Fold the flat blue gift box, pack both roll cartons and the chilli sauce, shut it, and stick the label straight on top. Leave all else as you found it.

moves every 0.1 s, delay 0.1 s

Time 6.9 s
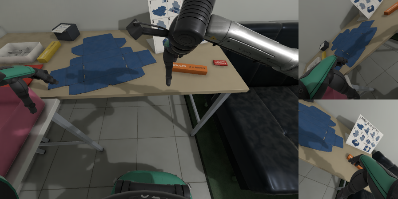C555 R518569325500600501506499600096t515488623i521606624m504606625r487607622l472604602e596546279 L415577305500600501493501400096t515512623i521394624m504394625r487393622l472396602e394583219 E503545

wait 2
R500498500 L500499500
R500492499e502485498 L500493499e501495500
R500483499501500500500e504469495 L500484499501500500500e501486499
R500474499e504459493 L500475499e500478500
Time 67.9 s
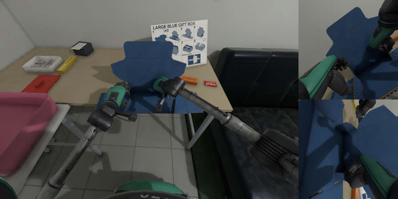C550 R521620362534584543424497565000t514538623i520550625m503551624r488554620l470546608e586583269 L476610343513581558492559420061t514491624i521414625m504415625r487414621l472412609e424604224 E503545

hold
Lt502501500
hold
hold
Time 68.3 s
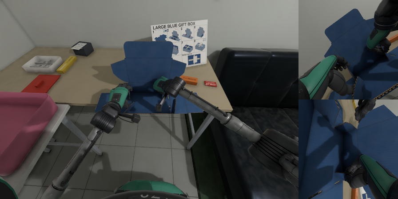C550 R521620362534584543424497565000t514538623i520550625m503551624r488554620l470546608e586583269 L477611342513581558492559420061t515491624i521414625m504415625r487414621l472412609e425604224 E503545

Lt502501501
L501502504
L501503504
Lt501501500
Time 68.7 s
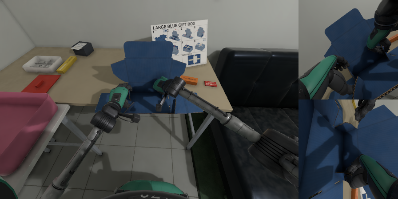C550 R521620362534584543424497565000t514538623i520550625m503551624r488554620l470546608e586583269 L477611343513581558492559420062t516492625i521414625m504415625r487414621l472412609e425605224 E503545

hold
hold
Lt500501500
L492501499495501496500t500507499i500494500m500494500r500494500l500495498
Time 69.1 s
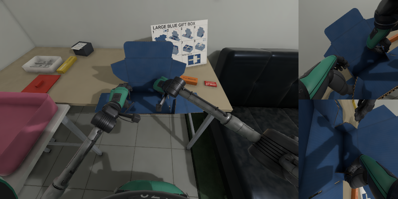C550 R521620362534584543424497565000t514538623i520550625m503551624r488554620l470546608e586583269 L477611343513581558492559420063t516492625i521414625m504415625r487414621l472412609e425605224 E503545

L473502493486503489500t500513499i500490500m500489500r500489500l500491497
L458502487479505483500t500514499
L454501484476506480500l500496499
L460501484477504478500t499501500l500499500
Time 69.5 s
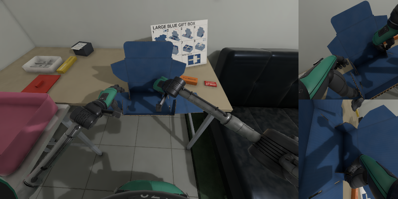C550 R521620362534584543424497565000t514538623i520550625m503551624r488554620l470546608e586583269 L464612336533588535497538408086t516506624i521405625m504404625r487404622l472403606e404594225 E503545

L469504484479501475500t499497500
L478508483481497473500
L485510482483494473500
L488512482484493473500
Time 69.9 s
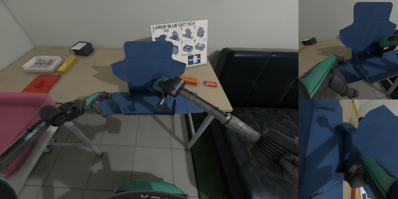C550 R521620362534584543424497565000t514538623i520550625m503551624r488554620l470546608e586583269 L454614328564576514508511401084t515503624i521405625m504404625r487403621l472403606e391581219 E503545

L490513482484493472500
L490513482484493472500
L490513482485493473500
L490513481485492473500
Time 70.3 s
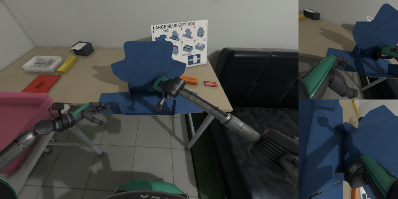C550 R521620362534584543424497565000t514538623i520550625m503551624r488554620l470546608e586583269 L451618319587548508518484403084t515503624i521405625m504404625r487403621l472403606e392579210 E503545

L491513481484492472500
L494520483486494474500
L500533488489496480500
L504543496493497488500
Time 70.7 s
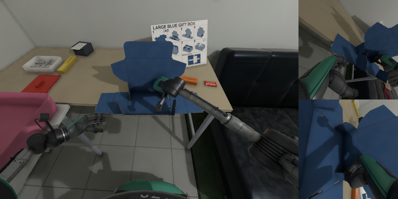C550 R521620362534584543424497565000t514538623i520550625m503552624r488554620l470546608e586583269 L448626312598517510516460410084t515503624i521405625m504404625r487403621l472403606e401586203 E503545

L508545506496498495500
L508536516
L506518526499500500500
L504504533
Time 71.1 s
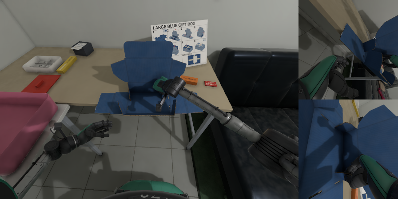C550 R521620362534584543424497565000t514538623i520550625m503552624r488554620l470546608e586583269 L451639317599511511515456411084t515503624i521405625m504404625r487403621l472403606e408594210 E503545

L503497535
L501497529
L500498516
hold
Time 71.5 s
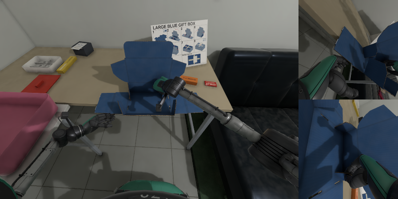C550 R521620362534584543424497565000t514538623i520550625m503551624r488554620l470546608e586583269 L452638327599512511515456411084t515503624i521405625m504404625r487403621l472403606e408596219 E503545

hold
L501501502
L501495502
L503482501500500501500
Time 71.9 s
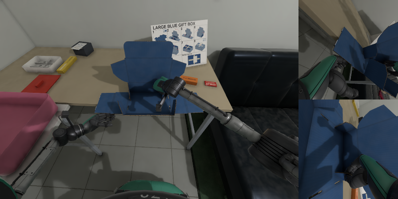C550 R521620362534584543424497565000t514538623i520550625m503551624r488554620l470546608e586583269 L452637327599512511516456412084t515503624i521405625m504404625r487403621l472403606e407596219 E503545

L504471500
L506466501501500501500
R504514501494501501500 L506469501506501502500
R504513502492501501500 L506474501513501504500
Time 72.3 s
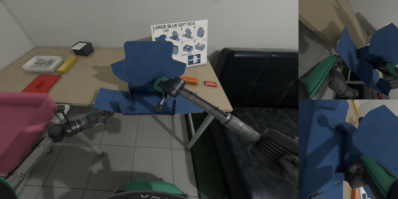C550 R521620362534584542425498566000t514538623i520550625m503551624r488553620l470545608e586583269 L454624327598514512516459410084t515503624i520403625m504404625r487403621l472403606e402591216 E503545

R504513503489500501500 L505482501514501505500
R503513503488500501500 L503491501509501503500i501501501
R503513503487500501500
R503513503487500501500 Li502502501
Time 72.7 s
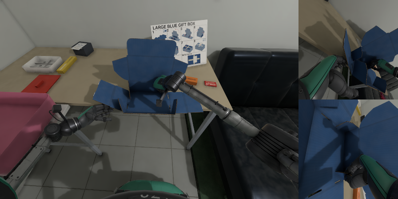C550 R522619362533588533425504566000t514538623i520550625m503551624r488553620l470543607e584581273 L455620326598517513517473405085t515503624i520403625m504404625r487403621l472403606e404592214 E503545

R503513502488500501500
Li502502500
Li501502500
Li501502500
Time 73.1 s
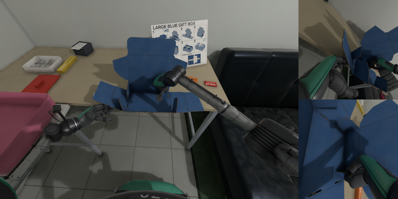C550 R522619363534590528425508565000t514538623i520550625m503551624r488552620l470542606e582579275 L455620326598517513517473405084t515503624i521404625m504404625r487403621l472403606e405593213 E503545

hold
L502499502505499502500
L504495501515498507500
L505491500523496510500
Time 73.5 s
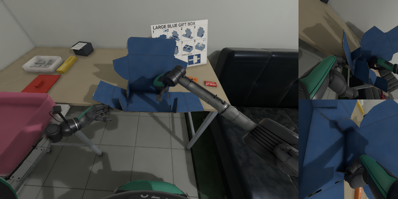C550 R522619363534590528425508565000t514538623i520550625m503551624r488552620l470542606e582579274 L455619326597519516519482403083t515503624i521405625m504404625r487403621l472403606e407594212 E503545

L506489501527496511500
L505492502523497509500i501500500
L504496503513498504500
L502500502
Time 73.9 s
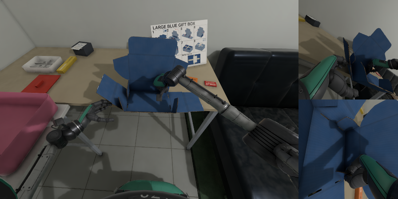C550 R522619363533590528425508565000t514538623i520550625m503551624r488552620l470542606e582579275 L457616326593524527524514404083t515503624i521405625m504404625r487403621l472403606e419599207 E503545

Li501499500
hold
R502516499495500500500 L501502502i501498500
R501517499495500497500 L504505502
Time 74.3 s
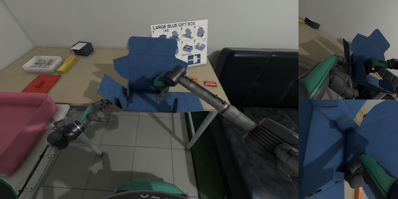C550 R522619363534590527425508565000t514538623i520550625m503551624r488552620l470542606e582579275 L457616326593524527524514404083t515503624i521405626m504404625r487403621l472403606e420600207 E503545

R499517500494500495500 L506507502
R499517500494500494500 L506508502
R500517500495500496500 L505507503i501499500
R502516499495500498500
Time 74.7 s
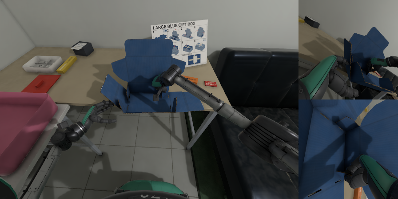C550 R521619363541587526426515565000t514538623i520551625m503551623r488552620l470541606e579578277 L459618326593524527524514404084t515503624i521404626m504404625r487403621l472403606e422600207 E503545

L502502502
hold
hold
R503514501493500501500 L504505500
R503513502491500501500 L508509498e502500498
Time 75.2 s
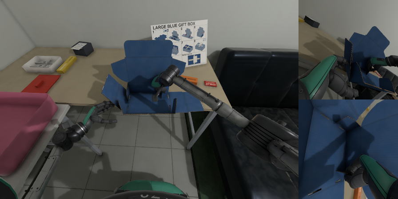C550 R521620363542587526426516565000t514538623i520551625m503551623r488552620l470541606e578578277 L459619326593524527524514404084t515503624i521404626m504404625r487403621l472403606e423601207 E503545

L507508498e501500498
Le499500500
Li500502500
hold
